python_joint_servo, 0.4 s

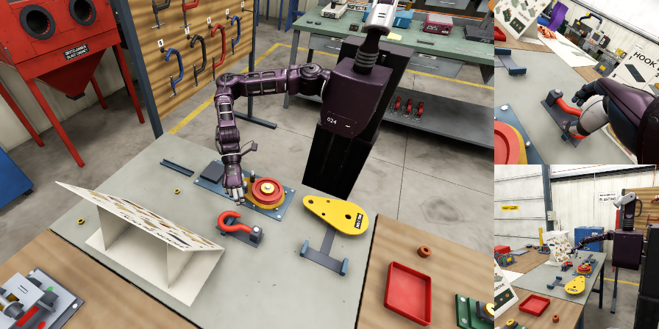R joints 75 62 -86 105 83 -33 16, 525 -155 114, 4 31 -95, 85 49 19, 37, tips 13 14 105, 19 64 105, 6 64 105, -9 33 56, -18 33 50. Torso joints 682. Base. Camera 951 142 787, -59 -39 -71, -57 82 2
arm.servo_j([1.310, 1.083, -1.507, 1.834, 1.441, -0.572, 0.278])
arm.gripper.move(0.037)
arm.move_thumb(0.013, 0.014, 0.105)
arm.move_index(0.019, 0.064, 0.105)
arm.move_middle(0.006, 0.064, 0.105)
arm.move_ring(-0.009, 0.033, 0.056)
arm.move_little(-0.018, 0.033, 0.050)
torso.move(0.682)
base.move(0.000, 0.000, 0.000)

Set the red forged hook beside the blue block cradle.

arm.servo_j([1.241, 0.874, -1.441, 1.507, 1.722, -0.543, -0.312])
arm.move_index(0.019, 0.063, 0.105)
arm.move_little(-0.018, 0.034, 0.049)
